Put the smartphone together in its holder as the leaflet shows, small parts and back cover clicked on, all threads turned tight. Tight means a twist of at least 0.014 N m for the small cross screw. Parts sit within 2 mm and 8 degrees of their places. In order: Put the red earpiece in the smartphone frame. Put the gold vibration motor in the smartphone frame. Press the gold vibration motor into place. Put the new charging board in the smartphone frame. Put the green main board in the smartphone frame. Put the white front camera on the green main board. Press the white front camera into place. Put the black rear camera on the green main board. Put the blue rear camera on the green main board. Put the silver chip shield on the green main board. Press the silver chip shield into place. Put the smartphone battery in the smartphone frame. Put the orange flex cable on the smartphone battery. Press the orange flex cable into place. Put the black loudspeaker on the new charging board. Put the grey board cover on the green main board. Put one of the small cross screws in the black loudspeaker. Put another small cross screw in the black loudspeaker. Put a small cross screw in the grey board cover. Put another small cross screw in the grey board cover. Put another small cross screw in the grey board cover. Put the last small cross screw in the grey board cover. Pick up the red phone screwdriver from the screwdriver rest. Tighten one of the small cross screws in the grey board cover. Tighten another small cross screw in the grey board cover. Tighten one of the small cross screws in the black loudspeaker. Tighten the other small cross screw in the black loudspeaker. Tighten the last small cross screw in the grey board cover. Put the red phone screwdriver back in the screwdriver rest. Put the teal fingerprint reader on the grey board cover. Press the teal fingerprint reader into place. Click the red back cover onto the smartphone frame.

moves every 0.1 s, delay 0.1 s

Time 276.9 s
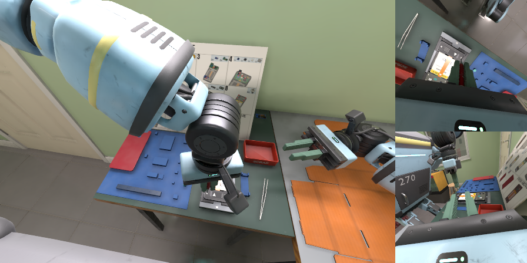C549 R556583303402500482482500598020e628572239 L504596285500600499401500485010e439501295 E509549

L500503500500547500500e493522511
L500503500500557500500
L500503500500560500500e495515507
L500504499499561500500
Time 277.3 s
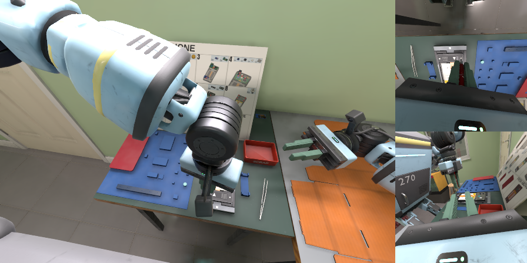C549 R556583303402500482482500598020e628572239 L504597285500600499414500550010e436509300 E509549

L500504499499561500500e497513505
L500504499499560500500e498511504
L500504499500560500500e497514505
L500504499500561499500e496515505
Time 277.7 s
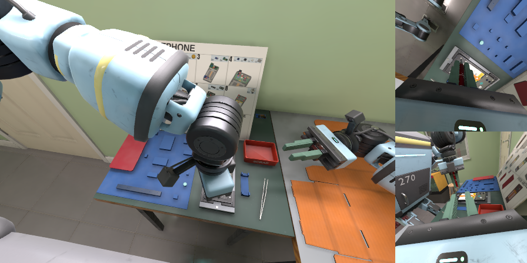C549 R556583303402500482482500598020e628572239 L504597285499600499486501599010e435514302 E509549

L500504499499561499500e497514504
L500504498499560500500e499511503
L500504498499560500500e499511503
L500504498499561500500e499511503
